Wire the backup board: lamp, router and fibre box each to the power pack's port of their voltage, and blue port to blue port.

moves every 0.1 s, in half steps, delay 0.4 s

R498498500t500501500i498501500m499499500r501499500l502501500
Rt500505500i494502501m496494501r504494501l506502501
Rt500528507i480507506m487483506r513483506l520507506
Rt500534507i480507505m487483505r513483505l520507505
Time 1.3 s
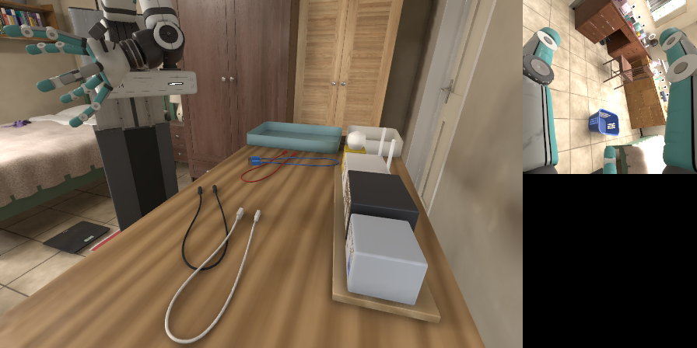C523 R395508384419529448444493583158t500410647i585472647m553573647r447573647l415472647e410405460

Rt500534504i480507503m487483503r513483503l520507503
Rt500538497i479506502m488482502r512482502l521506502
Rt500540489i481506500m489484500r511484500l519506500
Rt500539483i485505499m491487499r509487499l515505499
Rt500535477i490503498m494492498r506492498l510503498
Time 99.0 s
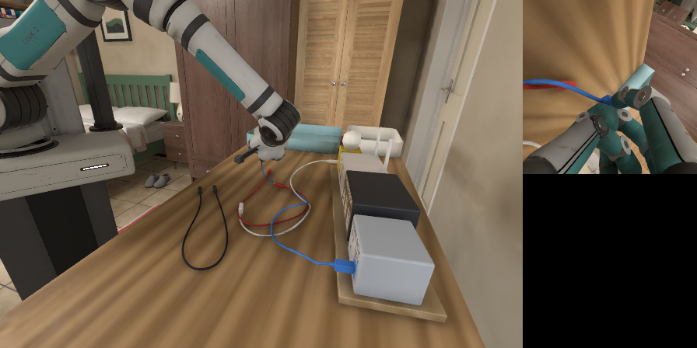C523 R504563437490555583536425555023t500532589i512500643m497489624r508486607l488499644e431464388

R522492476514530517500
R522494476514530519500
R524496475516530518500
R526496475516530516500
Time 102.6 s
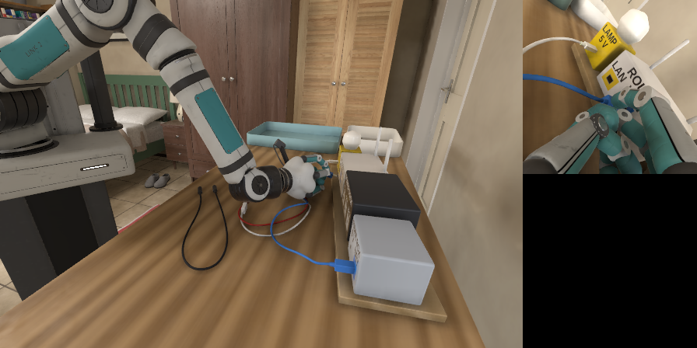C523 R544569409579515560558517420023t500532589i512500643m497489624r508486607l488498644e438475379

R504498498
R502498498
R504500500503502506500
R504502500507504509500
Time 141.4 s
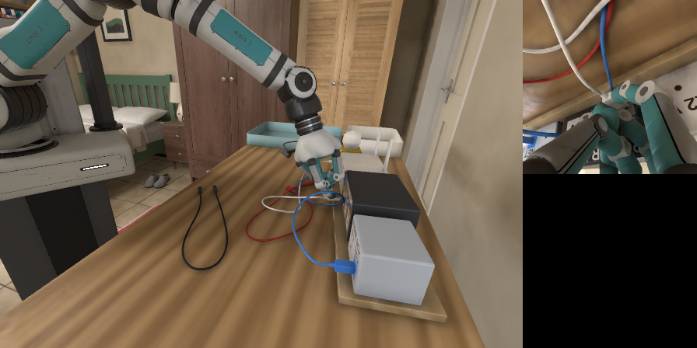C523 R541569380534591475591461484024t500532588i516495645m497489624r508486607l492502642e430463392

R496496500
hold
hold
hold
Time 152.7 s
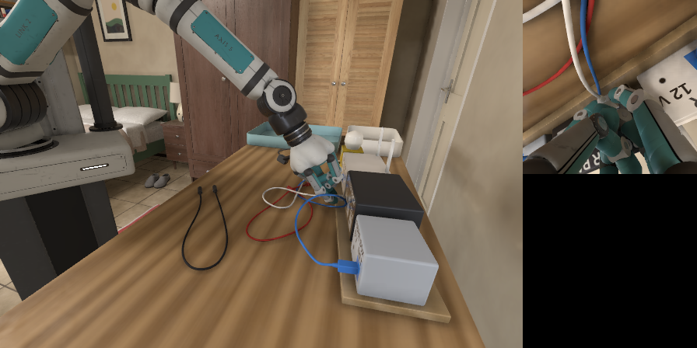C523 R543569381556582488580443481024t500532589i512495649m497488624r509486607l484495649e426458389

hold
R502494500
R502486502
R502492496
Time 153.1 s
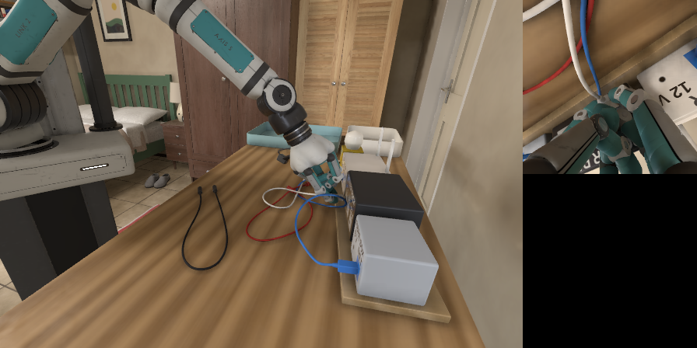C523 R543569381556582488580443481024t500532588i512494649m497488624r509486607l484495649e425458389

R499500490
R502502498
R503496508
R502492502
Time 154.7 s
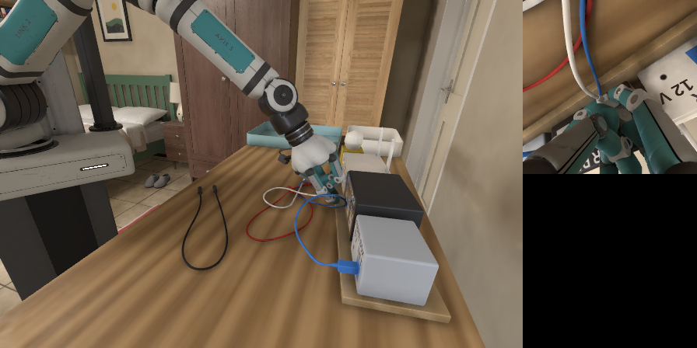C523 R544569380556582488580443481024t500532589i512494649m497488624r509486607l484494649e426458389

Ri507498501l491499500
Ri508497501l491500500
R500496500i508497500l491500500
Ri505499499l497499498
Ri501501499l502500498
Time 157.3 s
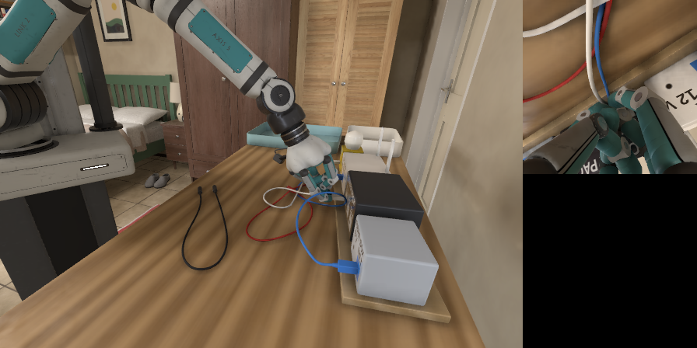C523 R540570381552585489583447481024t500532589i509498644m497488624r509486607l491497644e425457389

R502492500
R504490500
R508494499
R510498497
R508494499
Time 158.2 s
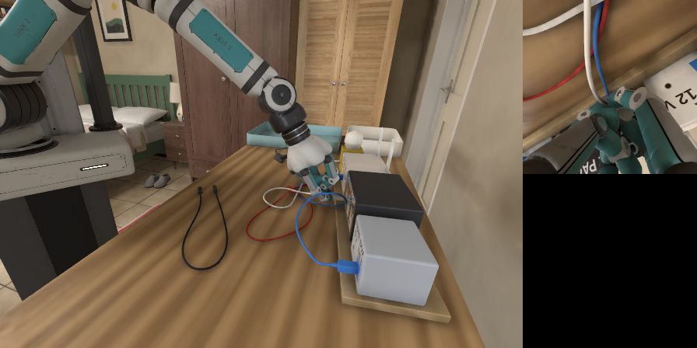C523 R541570381551585489583448481024t500532589i508497644m497488624r509486607l492497644e425458389

R507494507
R506490501
R503492490
R503498494
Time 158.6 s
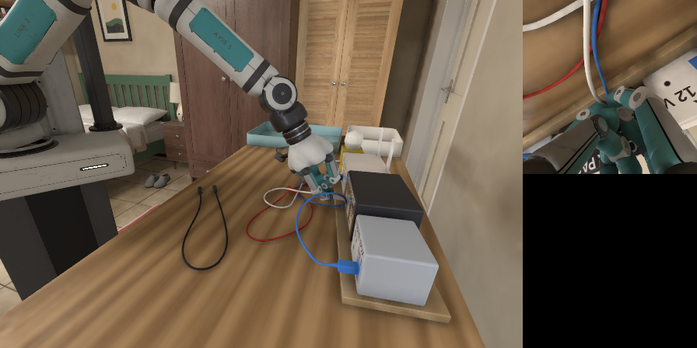C523 R541570381551585489583448481024t500532588i508496644m497488624r509486607l492496644e425457389

R506502501
R506498503
R506492497
hold
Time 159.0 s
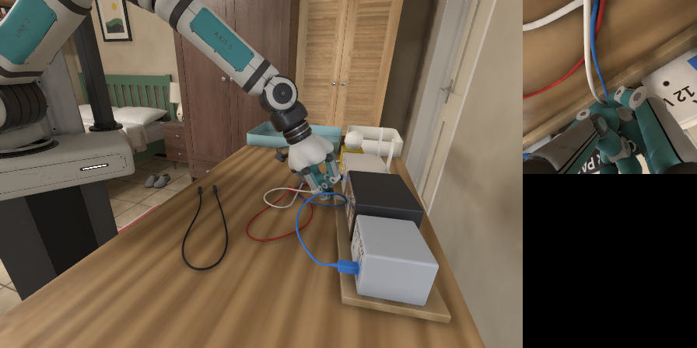C523 R541569381551585489583448481024t500532589i509496644m497488624r509486607l492496644e425457389

hold
hold
R504500498
R504502500
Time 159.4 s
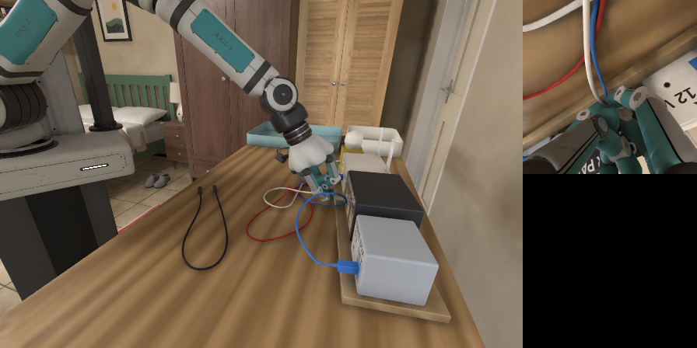C523 R541570381551585489583448481024t500532588i508496644m497488624r509486607l492496644e426458389

R504494502
R504486502
R504492496
R503500490
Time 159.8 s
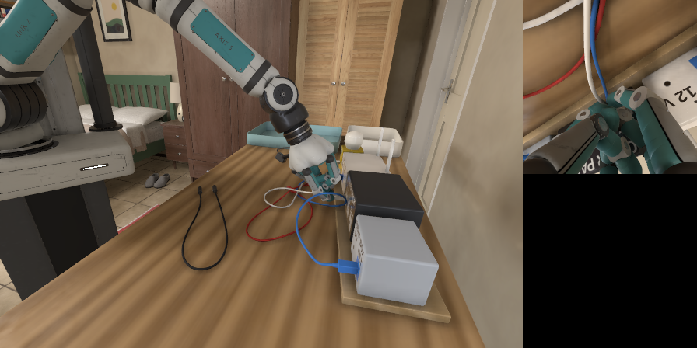C523 R542570381551585489583448481024t500532589i508496644m497488624r509486607l492496644e426458389

R504498498
R505494510
R501494506
R496494498
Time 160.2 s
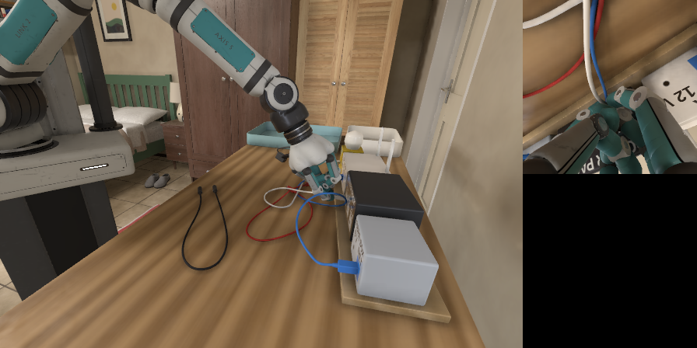C523 R542570381551585489583448481024t500532588i508496644m497488624r509486607l492496644e426458389

hold
R498494498
hold
hold
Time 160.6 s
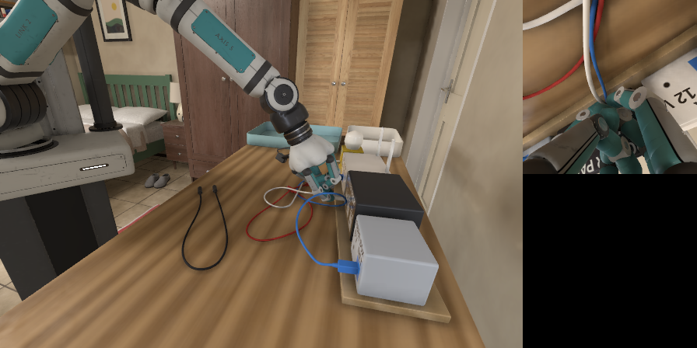C523 R542570381551585489583448481024t500532589i508497644m497488624r509486607l491497644e426458389

Ri508497501l492497501
hold
Ri508497500l492498500
Ri509497500l491497500
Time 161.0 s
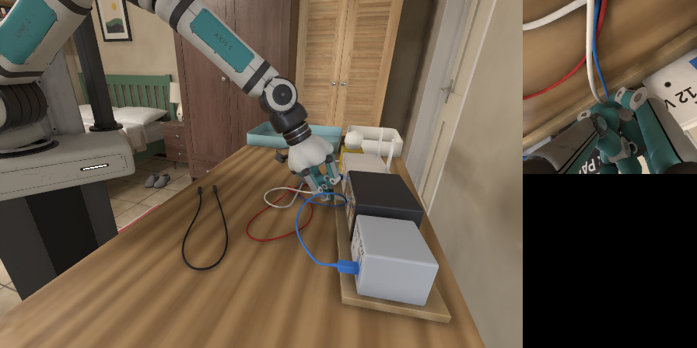C523 R541570381551585489583447481024t500532589i508498644m497488624r509486607l491498644e425457389

Ri504499501l496499501
Ri501500502l499499502
Ri499500502l502500502
Ri498500502
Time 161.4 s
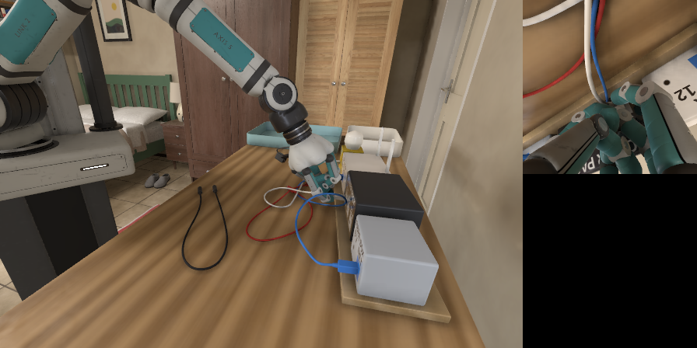C523 R542569381552585489583447481024t500532589i516495644m497488624r509486607l484495644e425457389

Ri499500501
Rl501500501
hold
hold
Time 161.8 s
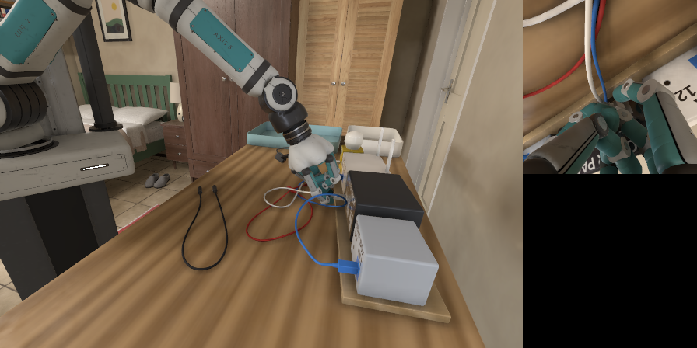C523 R542570381552585489583447481024t500532589i518494646m497488624r509486607l482494646e425457389

R482482504
R467468507
R453460513498488500500
R447464516498476502500
R445468514498468502500
R445474514498464502500
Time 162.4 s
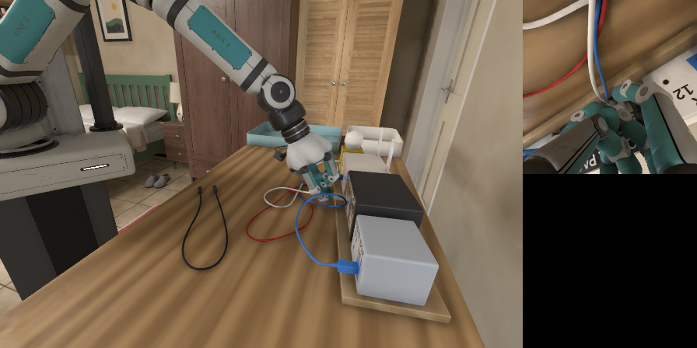C523 R540567381552585489583447481024t500532589i518494646m497488624r509486607l483494647e424456389

R443478514498462502500
R441480516496462504500
R438480519496462504500
R436482519498460502500
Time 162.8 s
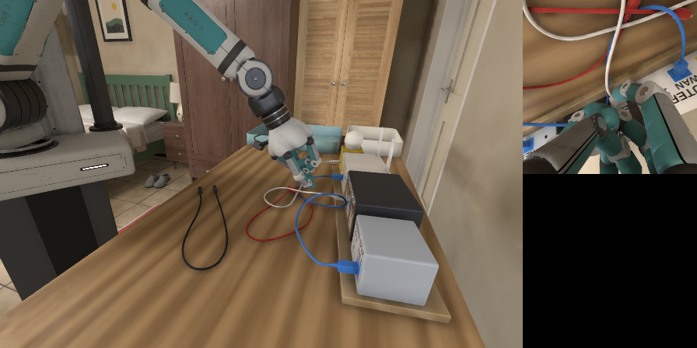C523 R529561385552585497585448497024t500532589i518494646m497488624r509486607l483494647e414448388

R436486519498460502500
R434488521498460502500
R434490521496460502500
R434492519496460502500
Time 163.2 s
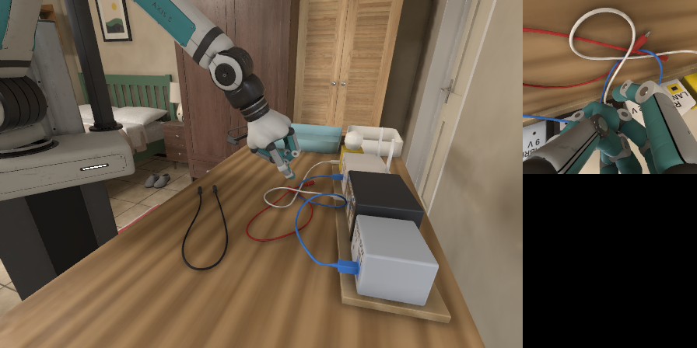C523 R516557389550586509584450522024t500532589i518494646m497488624r509486607l483494647e405442387

R434494519498462504500
R434496521498462504500
R438498521498460502500
R440500520496460502500
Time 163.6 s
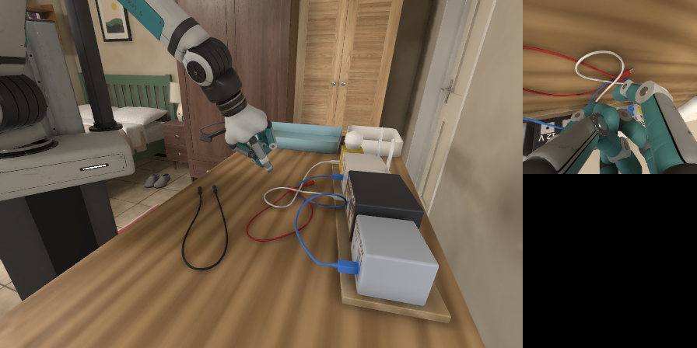C523 R502555393544587521574451546024t500532589i518494646m497488624r509486607l483494647e395437387

R440502518496462504500
R444502518498462504500
R447506516498462502500
R451508515498462502500
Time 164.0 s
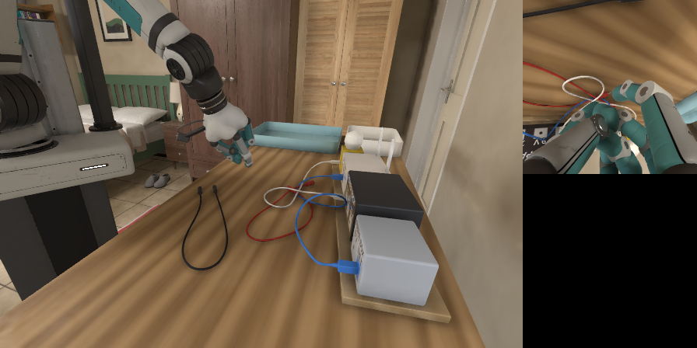C523 R489554398535588531559454566024t500532588i518494646m497488624r509486607l483494647e388435387

R455510515498460504500
R459510514496460504500
R465512512496462502500
R469514511498462502500
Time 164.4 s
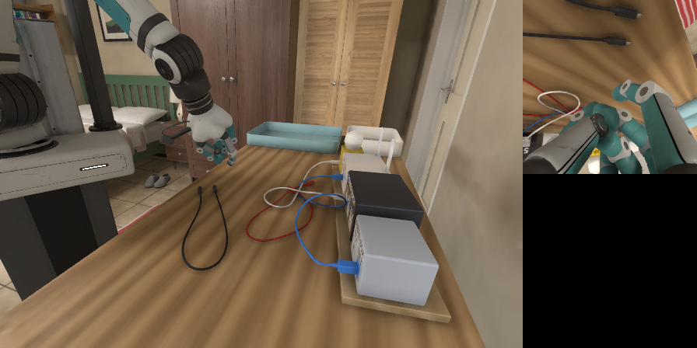C523 R477556402523590537539456581024t500532589i518494646m497488624r509486607l483494647e385434387

R477516508498462502500
R484516506498462502500
R490516505498464502500
R494518503498466502500
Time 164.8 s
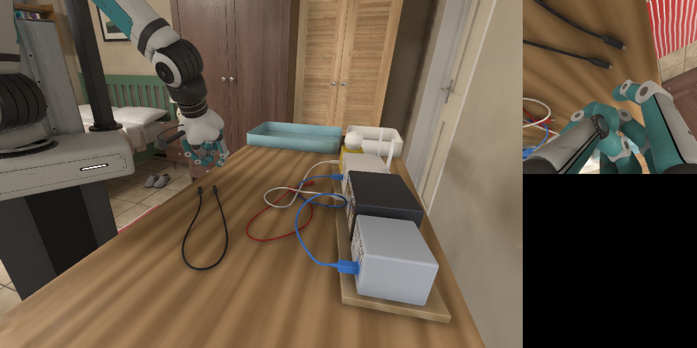C523 R468558405510591540515459590024t500532588i518494646m497488624r509486607l483494647e385434387

R500514500498474502500
R502510500498482502500
R502504500498490500500
R498500500500496500500
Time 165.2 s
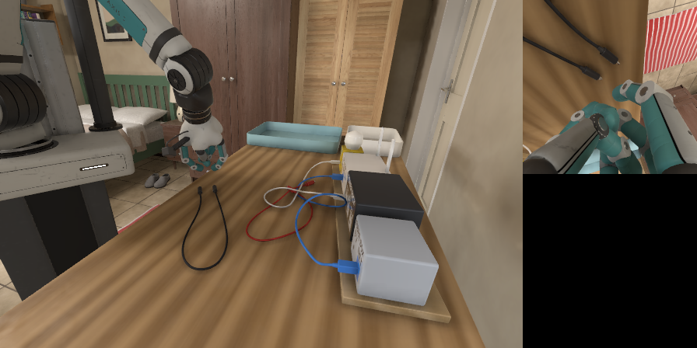C523 R465562407497592540490460591024t500532589i518494646m497488624r509486607l483494647e391436387

hold
hold
R510520495500498500500
R519540490500494500500
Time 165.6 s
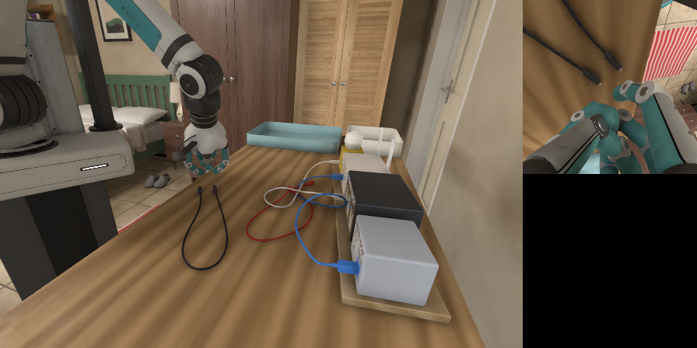C523 R466564407491592538480461590024t500532588i518494646m497488624r509486607l483494647e396437387

R519548490
R511542493
R502534496
R498524498
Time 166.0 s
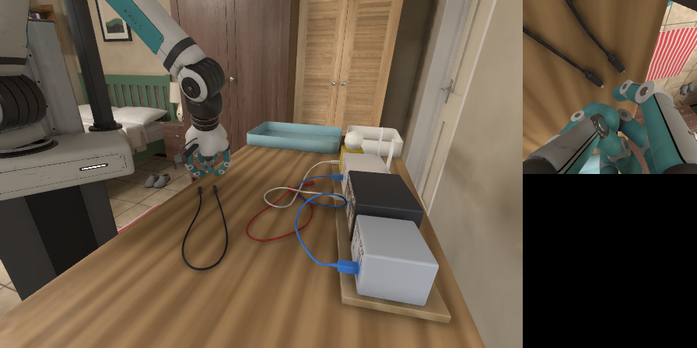C523 R467567406491592538479461589024t500532589i518494646m497488624r509486607l483494647e398438387

R498510500
R498502500
hold
Rl499500500
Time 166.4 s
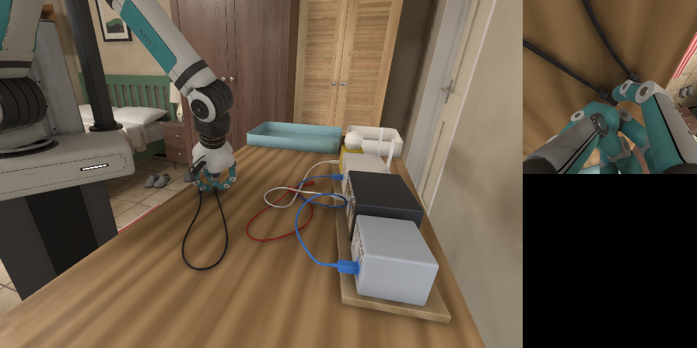C523 R469576405490592538477460589024t500532589i518494646m497488624r509486607l483494647e406443386

Ri492503500
Ri483506490
Ri487504492l512504496
Ri486504493l517505490
Ri485504487l517505489
Ri484503487l517504489
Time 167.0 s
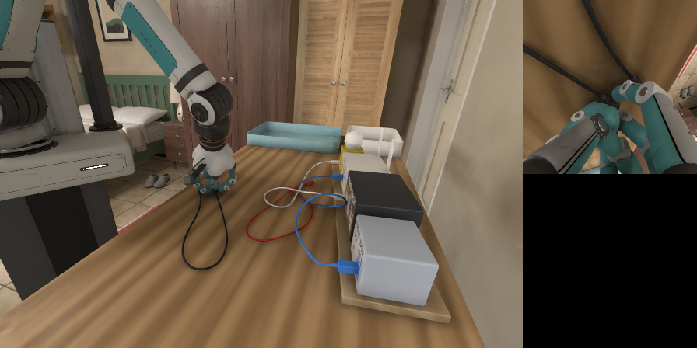C523 R469577405490592538477461589024t500532589i516495647m497488624r509486607l483494647e407443386

Rl517502488
Rl518501488
hold
Rl517501489
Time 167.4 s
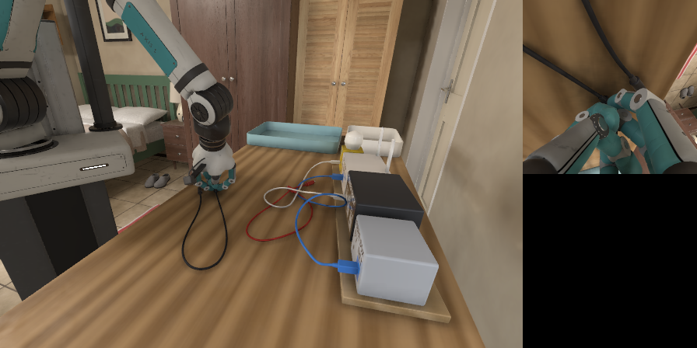C523 R469577405490592538477461589024t500532589i507499643m497488624r509486607l488498644e407443386

hold
hold
R503484494500504500500
R511472487500512500500
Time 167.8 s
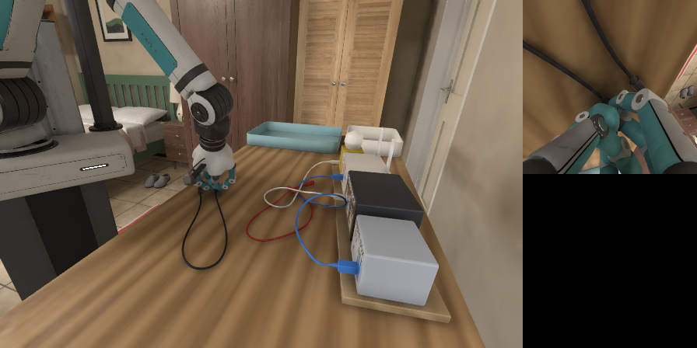C523 R469577405490592538477461589024t500532589i507501641m497488624r509486607l488498644e407443386

R516472480500524498500
R520478476498532500500
R521482472498534500500
R514490480500524500500
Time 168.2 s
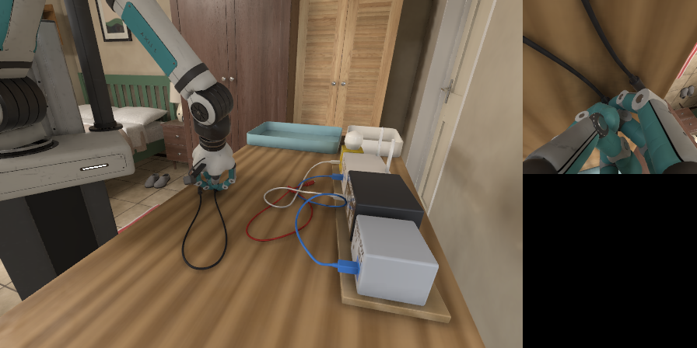C523 R470576404490592538478461589024t500532589i504502639m497488624r509486607l491497642e407443386

hold
hold
Ri493499498l505502499
Ri512493508l491498506
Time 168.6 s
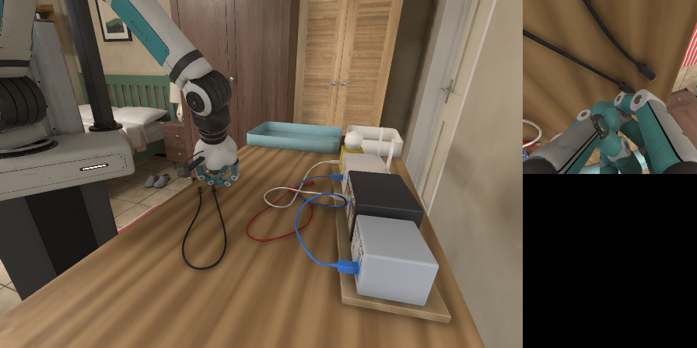C523 R474571399498592539497461592024t500532588i504502639m497488624r509486607l494497641e403441384

hold
hold
Rm490494485
hold
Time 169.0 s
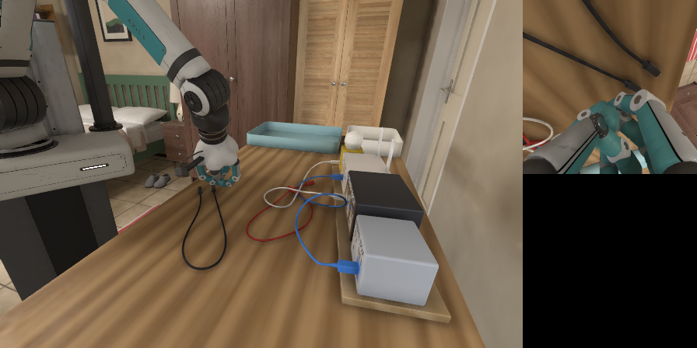C523 R475571398500592539501461592025t500532589i504502639m497488624r509486607l493497642e403441384

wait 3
R485490512500492500500
R470484523500482500500
R465482530500482500500
R465484530500484500500
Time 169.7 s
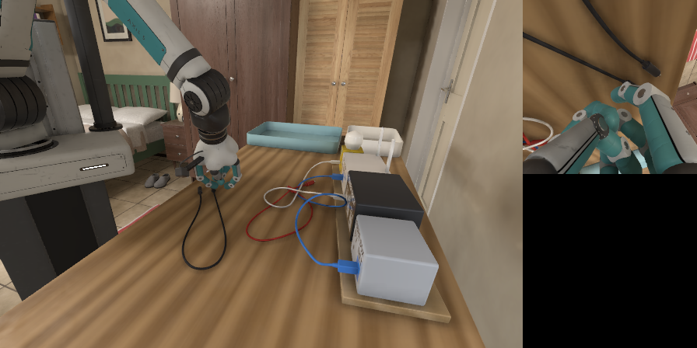C523 R475571398500592539501461592024t500532589i515495646m497488624r509486607l485495647e403441384

R470488525500486500500
R474494519502488500500
R483498512502490500500
R489502507500492500500
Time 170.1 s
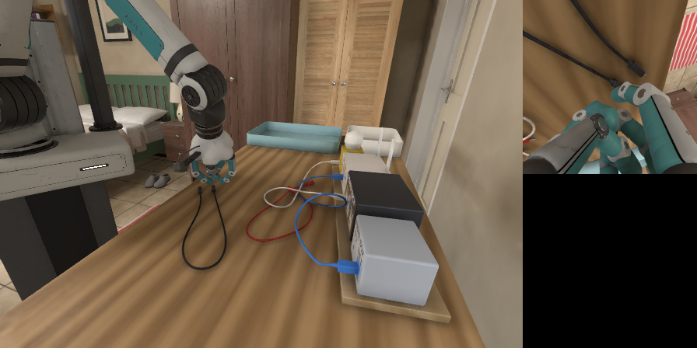C523 R471569402496592539493461592024t500532588i515495646m497488624r509486607l485495647e400439385

hold
R496500500500498500500
hold
hold
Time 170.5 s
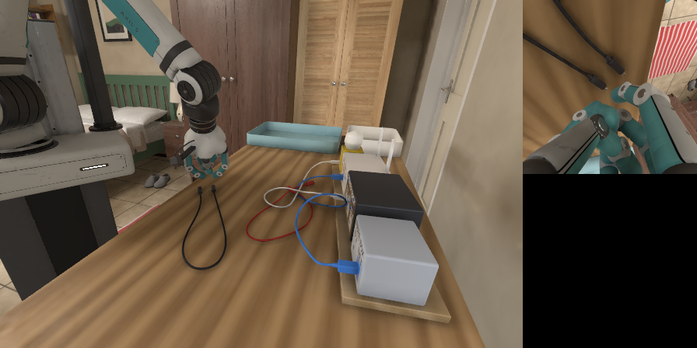C523 R466567406493592539484461591024t500532589i515495646m497488624r509486607l485495647e397438387

R508514495501498494500
R515530492503496488500
R513534493503498490500
R508532495
